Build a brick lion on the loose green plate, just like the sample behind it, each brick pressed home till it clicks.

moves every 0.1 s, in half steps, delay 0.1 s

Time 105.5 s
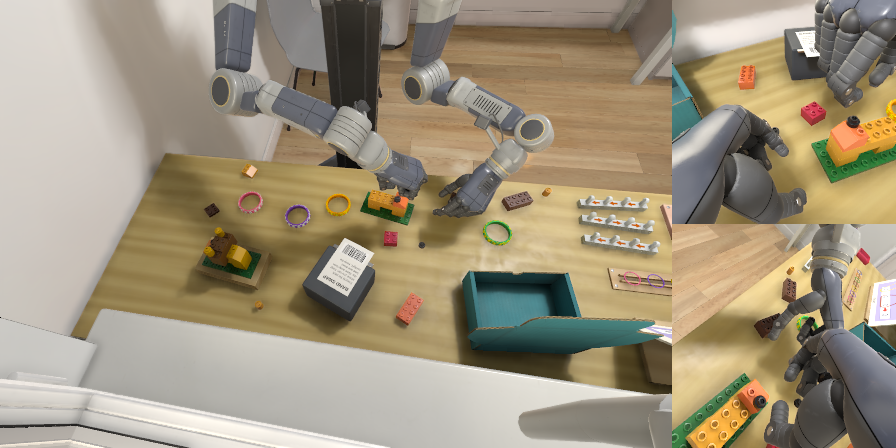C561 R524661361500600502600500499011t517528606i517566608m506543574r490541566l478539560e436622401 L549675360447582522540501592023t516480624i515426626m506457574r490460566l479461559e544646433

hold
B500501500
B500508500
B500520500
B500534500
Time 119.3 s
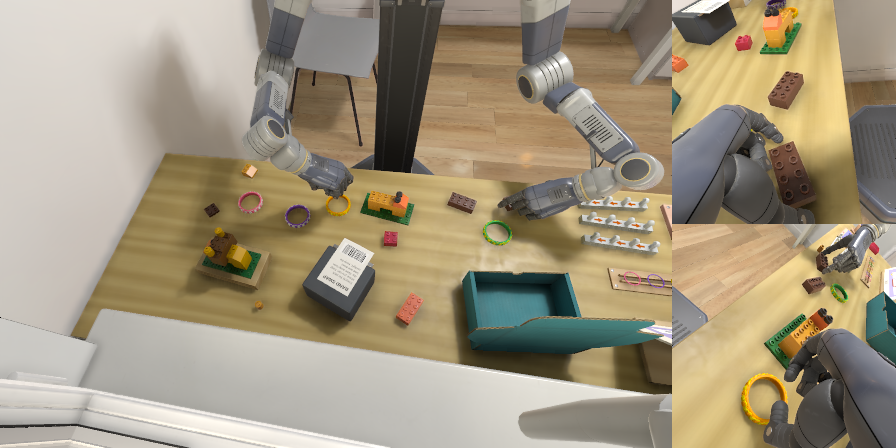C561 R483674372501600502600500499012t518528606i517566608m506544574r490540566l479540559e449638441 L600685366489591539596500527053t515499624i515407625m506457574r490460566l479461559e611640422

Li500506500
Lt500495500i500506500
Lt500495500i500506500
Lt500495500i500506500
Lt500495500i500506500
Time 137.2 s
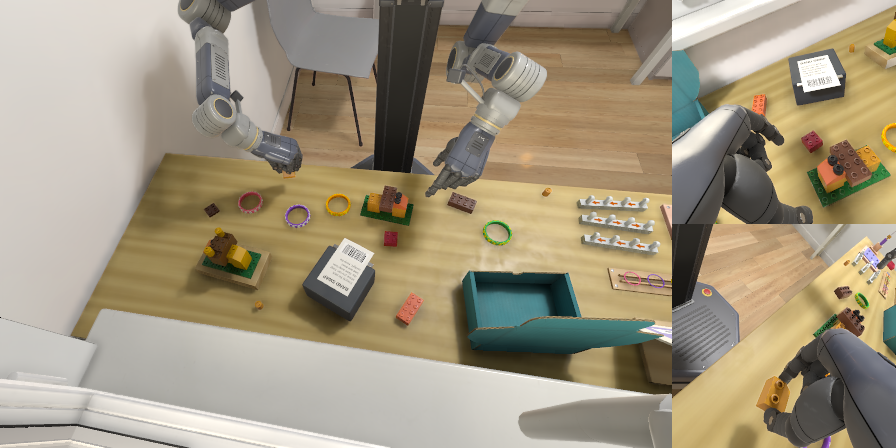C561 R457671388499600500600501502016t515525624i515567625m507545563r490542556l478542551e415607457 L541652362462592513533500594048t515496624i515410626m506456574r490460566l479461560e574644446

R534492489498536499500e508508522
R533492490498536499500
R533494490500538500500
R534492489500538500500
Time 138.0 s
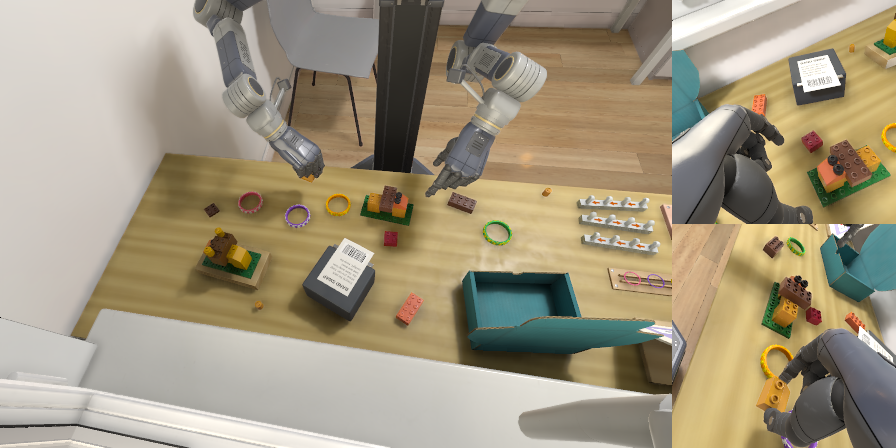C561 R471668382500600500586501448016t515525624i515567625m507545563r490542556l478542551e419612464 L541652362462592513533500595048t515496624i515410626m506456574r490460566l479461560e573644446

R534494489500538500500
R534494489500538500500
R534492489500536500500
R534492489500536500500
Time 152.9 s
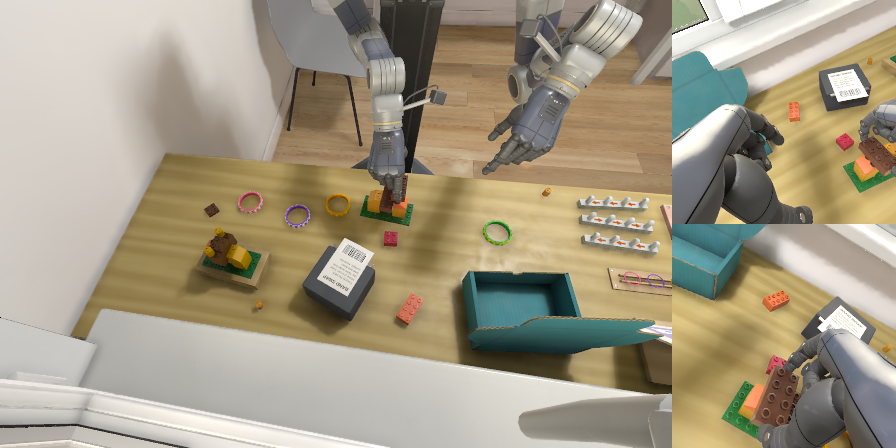C561 R521662364520598494475500403039t515509624i515583625m506545563r490542556l478542551e509638466 L563630358462592513533500594048t515496624i515410626m506456574r490460566l479461560e606642424

R476520501
R490516503
hold
hold
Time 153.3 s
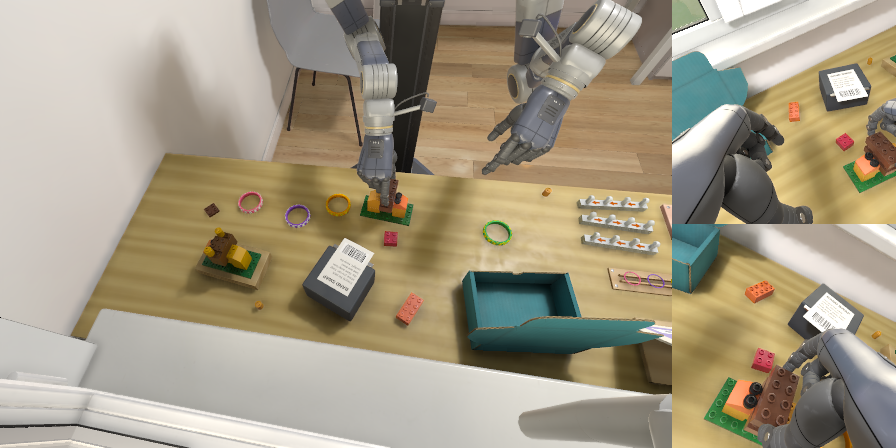C561 R518665364521598494472500404039t515509624i515583625m506545563r490542556l478542551e508639467 L563630358462592513533500595048t515496624i515410626m506456574r490460566l479461560e606642424

hold
R496508505
R493516505499500502500
R498512503
R502504501
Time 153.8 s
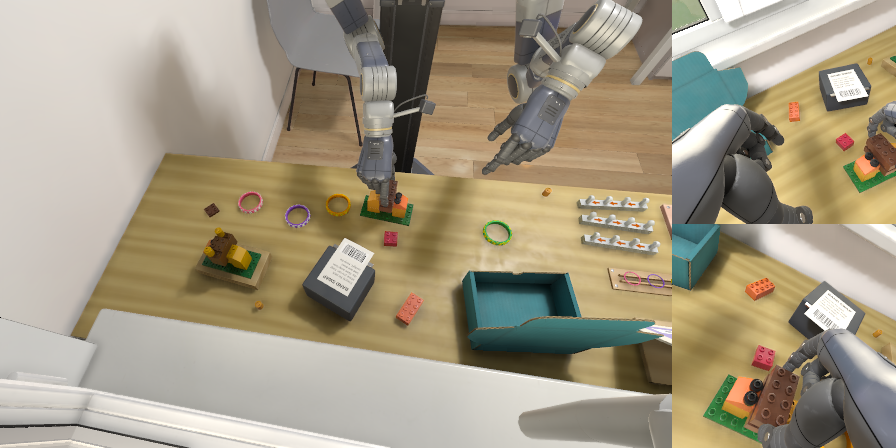C561 R517667365520598494472499404039t515509624i515583625m506545563r490542556l478542551e507639469 L563630358462592513533500595048t515496624i515410626m506456574r490460566l479461560e606642424

R502502501
R500504503
hold
hold
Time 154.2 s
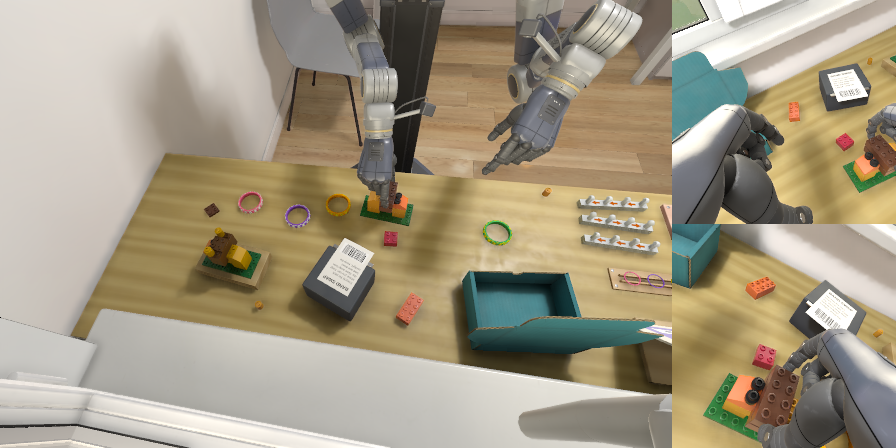C561 R518668364520598493472499404039t515510624i515583625m506545563r490542556l478542551e507638469 L563630358462592513533500594048t515496624i515410626m506456574r490460566l479461560e606642424

R499502502
Rt500514499r499501499
R499504502t500519498i502481498r499501500
R499510502t501533494i504467493m500500501r500500501l501500501e488504503
R499518504499500502500t503547486i506454485e479506507
R499522504496500502500t503548486
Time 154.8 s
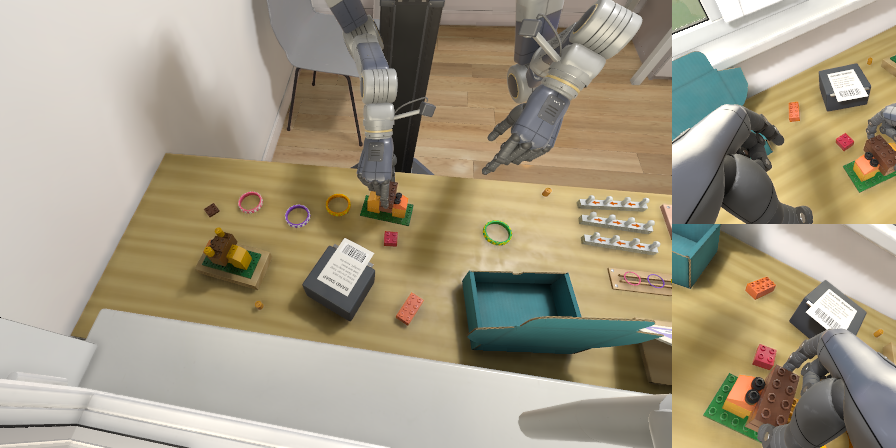C561 R518668364520598493472498404038t515510624i515582625m506545564r490542557l478542552e505639469 L563629358462592513533500594048t515496624i515410626m506456574r490460566l479461560e606642424

R499526504t503548485i506453484m500500499r500501499l500500499
R499526502502500501500t505547485i507453484
R497526500
R497526500507500501500
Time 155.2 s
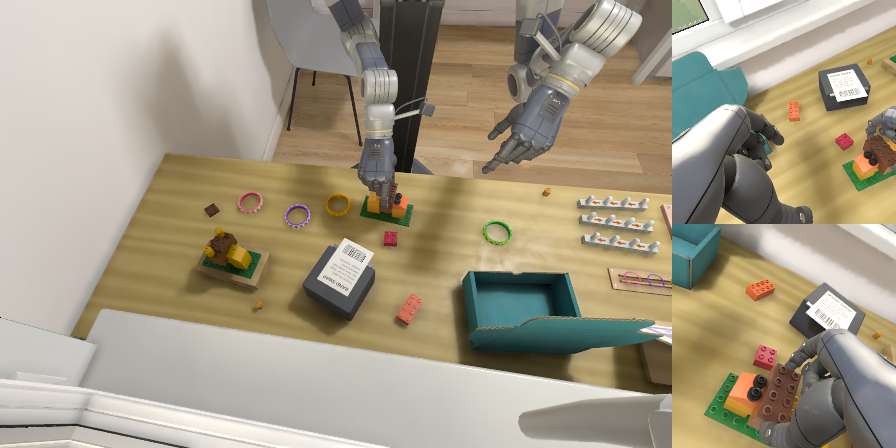C561 R518669365519598490472495404036t516513624i515585624m506545563r490543556l478542551e504639470 L564629359462592513533500595048t515496624i515410626m506456574r490460566l479461560e606642424

R497524500508500499500
R498524499508500499500
hold
R499522502
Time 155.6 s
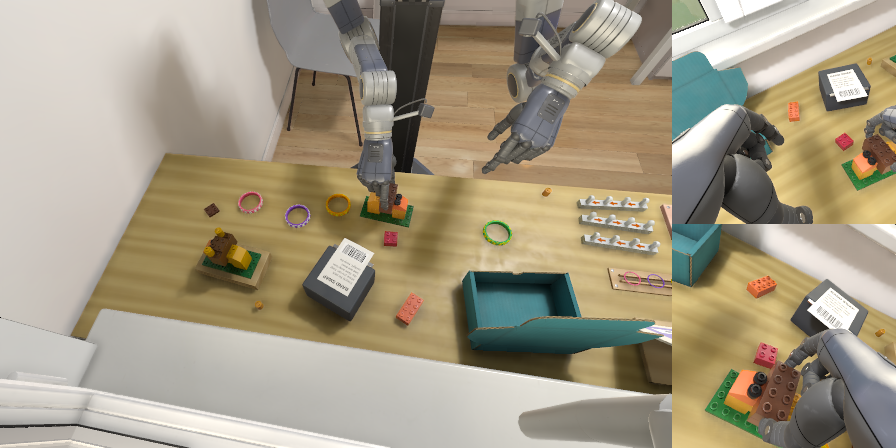C561 R518670365520598493472499404036t517515624i515586624m506545563r490543556l478542551e504640468 L563629359462592513533500595048t515496624i515410626m506456574r490460566l479461560e606642424

hold
R499520502
R499510502
R499500502502500501500t501534492i503460492
R499498502t501512499i501486500
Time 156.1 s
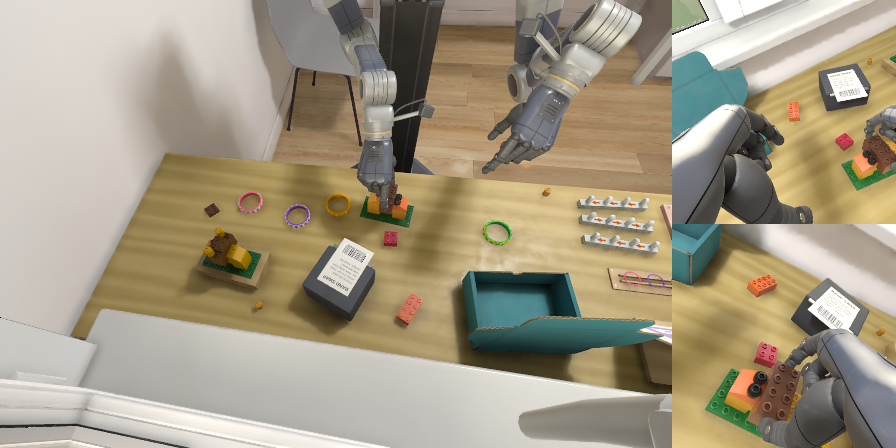C561 R518669365520598494473500404036t517515624i515586624m506545563r490543556l478542551e504640468 L563630358462592513533500595048t515496624i515410626m506456574r490460566l479461560e606642424

Rt500499500i500501500
Rt500499500i501503500
Rt500499500i500504500
Rt500497500i500504500
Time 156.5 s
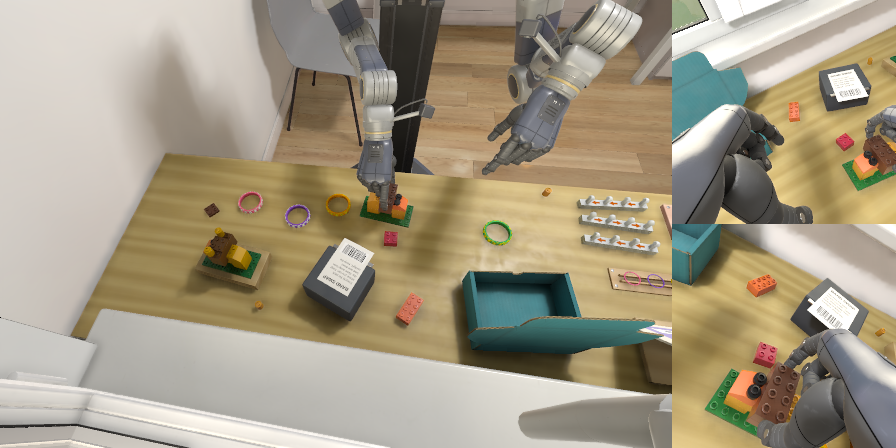C561 R517669365520598494473500404040t517511624i515589624m506545563r490543556l478542551e504640468 L563629358462592513533500594048t515496624i515410626m506456574r490460566l479461560e606642424

Rt499490500i500506501m500499505r500498503l500498504
Rt499492500i500503501m500498507r500497504l500499503
Rt499496500i500498500m500498507r500498507l501498506
Ri500495500m500500506
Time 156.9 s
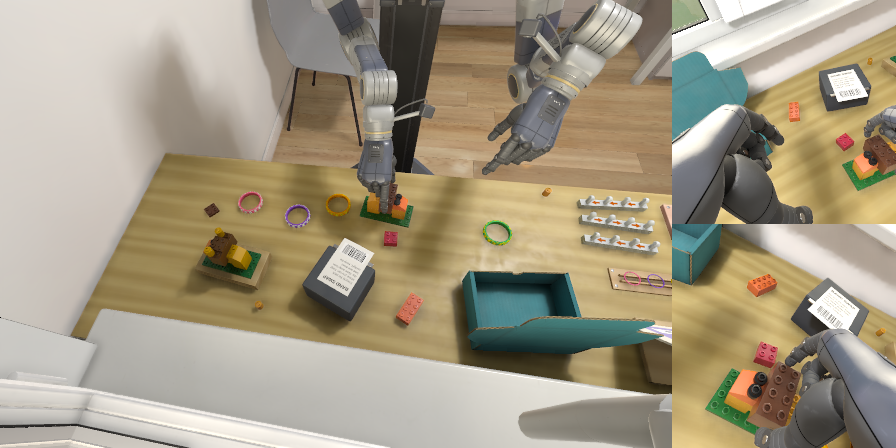C561 R518669365520598494473500404050t516503624i515594625m506543569r490541560l478540554e504640468 L563630358462592513533500595048t515496624i515410626m506456574r490460566l479461560e606642424

R499496502r500500504l500500503
R499482502m500501503l500500502
R499468502r500500502l500500502
R499462502
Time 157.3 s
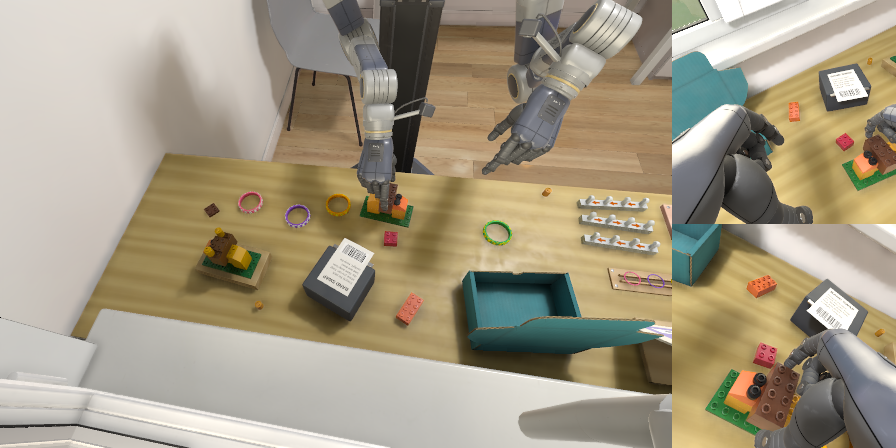C561 R518667365520598494473500404048t515504624i515590625m506544574r490540565l479539558e504640467 L563630358462592513533500595048t515496624i515410626m506456574r490460566l479461560e606642424

R499464502
R499478502
hold
hold
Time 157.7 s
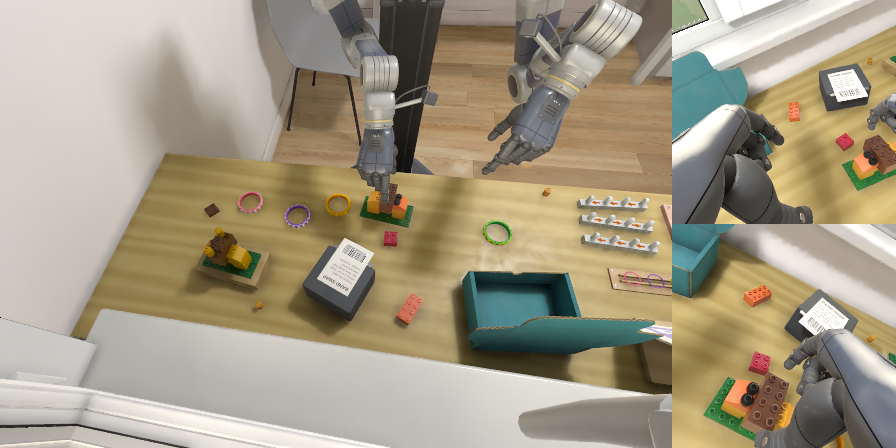C561 R518661365520598494473500404048t515504624i515590625m506544574r490540566l479539559e505640465 L563630358462592513533500595048t515496624i515410626m506456574r490460566l479461560e606642424

hold
Ri500501500
Rt500496501i500505501
Rt499491500i500510500
Rt499487499i500513498
Rt500489498i500510498
hold
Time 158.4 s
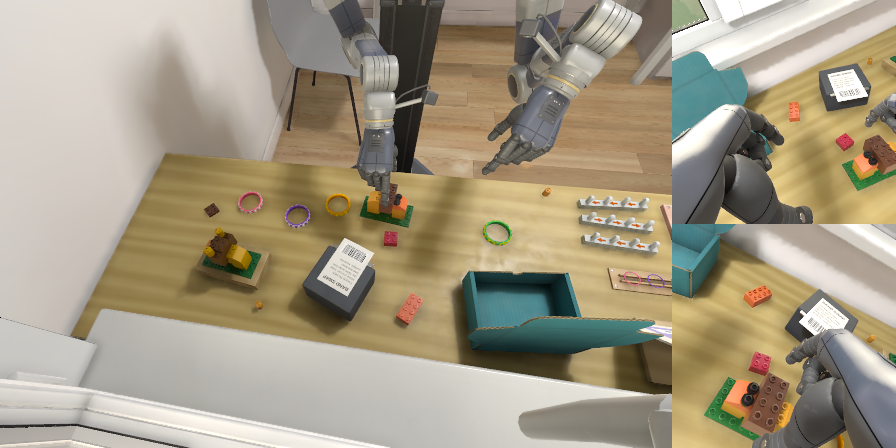C561 R518661365520598494473500404066t514492624i515602625m506544574r490540566l479539559e505640465 L563630358462592513533500595048t515496624i515410626m506456574r490460566l479461560e606642424

hold
hold
Rt500499500
hold
hold
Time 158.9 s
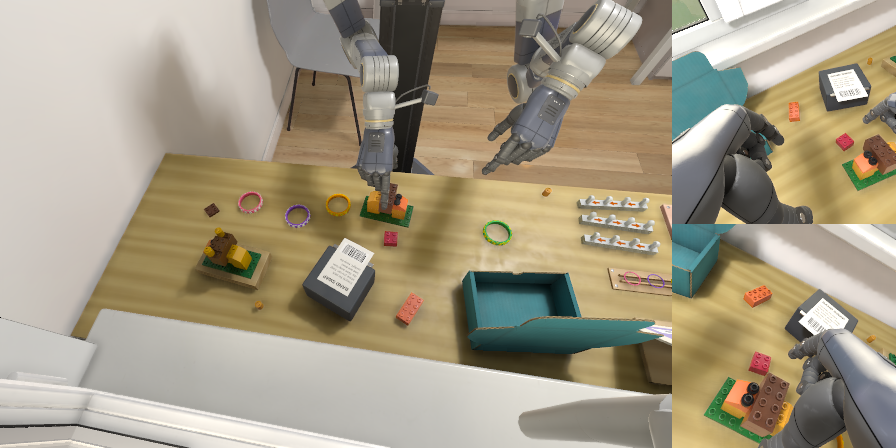C561 R518661365520598494473500404072t515487623i515606624m506544574r490540566l479539559e505640465 L563630358462592513533500595048t515496624i515410626m506456574r490460566l479461560e606642424

R479502504t500514502i500492502
R458506505500498500500t500517501i500488502
R435508505500492503500t500514498i500486500
R415512504500484503500t500509493i500488494
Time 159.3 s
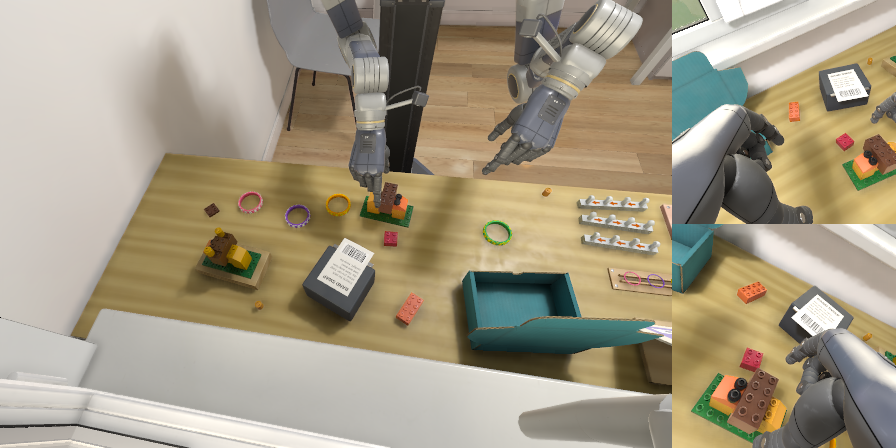C561 R509662365519598495475500403050t515504624i515593625m506544574r490540566l479539559e501641466 L563630358462592513533500594048t515496624i515410626m506456574r490460566l479461560e606642424

R404514506500478503500t500511486i500488487
R399514505501476506500t501510485i501489484e482508484
R399514505501474506500t501505494i501494494e479510475
R401516506501472506500t500507497i501494499m500500499r500500499l500500499e468512470
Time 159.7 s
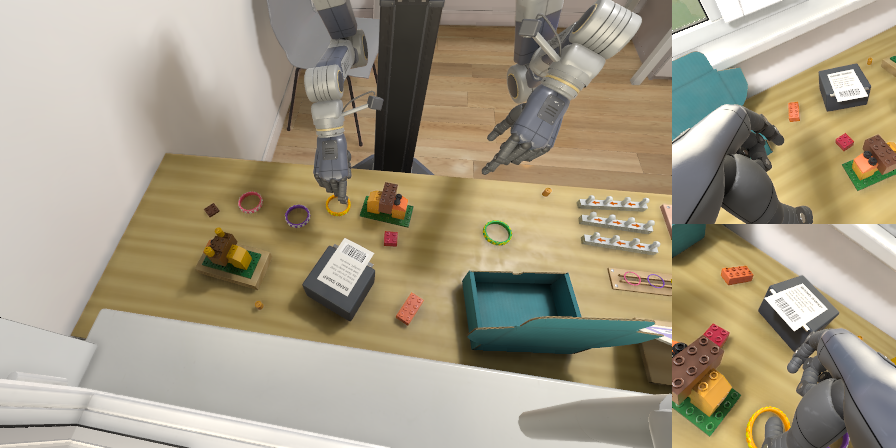C561 R488666366516599498493500400031t516515609i516578610m506544574r490540566l479539559e496643463 L563630358462592513533500595048t515496624i515410626m506456574r490460566l479461560e606642424

R401516506501472506500t500501497i500499497m501500500r500500501l501500500
R398516506499474507500t499504499i500496498m500500499r500500499
R401516506499474507500t501514497i502487494m500500497r500500497l500500498
R401514506501472506500t500502499i500498498m499500500r499500500l499500500
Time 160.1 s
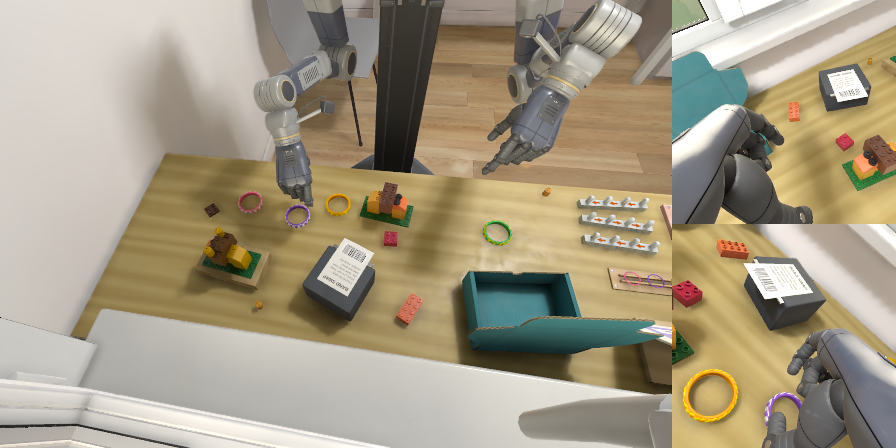C561 R466669367512599501513500401020t516522608i517571608m506544573r490540565l479539559e485646456 L563630358462592513533500595048t515496624i515410626m506456574r490460566l479461560e606642424

R401514506499472504500t501496498i500505499m500500502r500500502l500500501
R401516506498474506500t500492500r500500502
R403516507498474506500
R403514507498474506500
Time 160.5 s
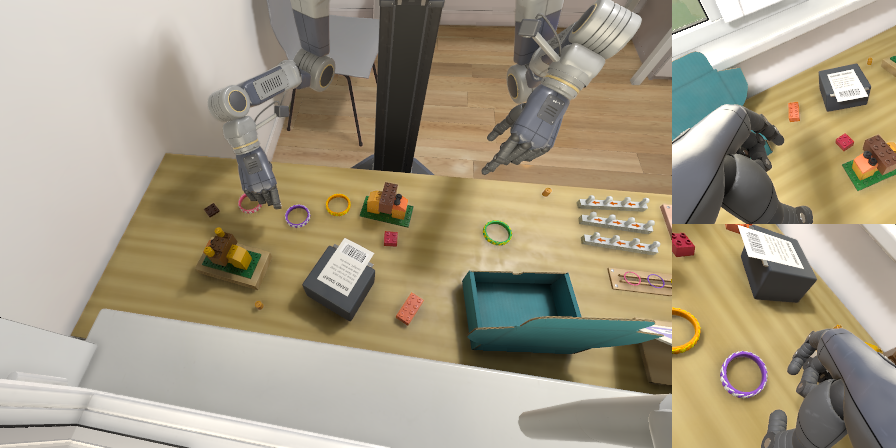C561 R443673368507600503533500406026t516519607i517575607m506544575r490540566l479539560e469645450 L563630358462592513533500595048t515496624i515410626m506456574r490460566l479461560e606642424

R401514506498474506500t500499500e416480484
R401516506498474506500e413474485
R403516507498474506500e417470483
R404514506496474505500
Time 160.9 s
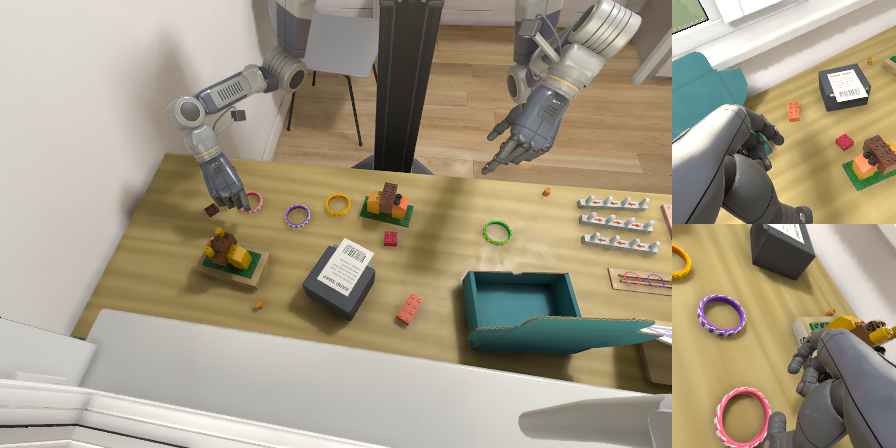C561 R421677369503600502552500414027t516518607i517576607m506544575r490540566l479539560e451640446 L563630358462592513533500595048t515496624i515410626m506456574r490460566l479461560e606642424

R407514505496478505500
R414512506496482505500
R434510506498490503500
R456506504
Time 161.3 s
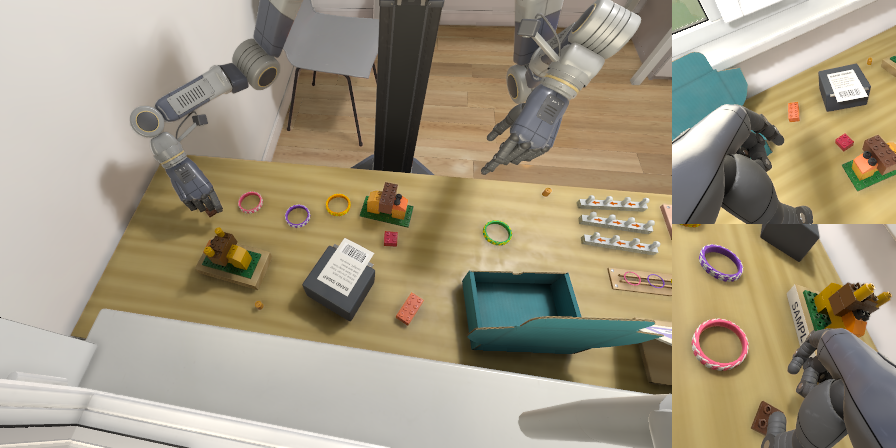C561 R403679369501600500563500422027t516518607i517576607m506544575r490540566l479539560e437631441 L563629358462592513533500595048t515496624i515410626m506456574r490460566l479461560e606642424

R480502502
hold
hold
hold
